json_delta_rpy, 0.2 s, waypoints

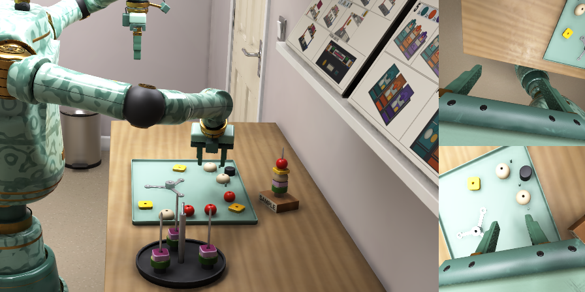R 545 -35 90, 6 45 -89, 99 -14 0, 50. L 348 342 302, 0 0 -100, 0 -100 0, 110. Base. Camera 312 -1795 771, 13 93 -34, 99 -12 5

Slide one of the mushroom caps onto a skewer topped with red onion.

{"right": {"position": {"x": 6.3, "y": 52.0, "z": -4.5}, "rotation": {"roll": 0.0, "pitch": 0.0, "yaw": -2.5}, "grip": 0.48}, "left": {"position": {"x": -0.1, "y": 0.1, "z": -0.1}, "rotation": {"roll": -0.1, "pitch": 0.0, "yaw": 0.0}}, "base": {"forward": 0.1, "left": 0.0, "turn_left": 0.0}}
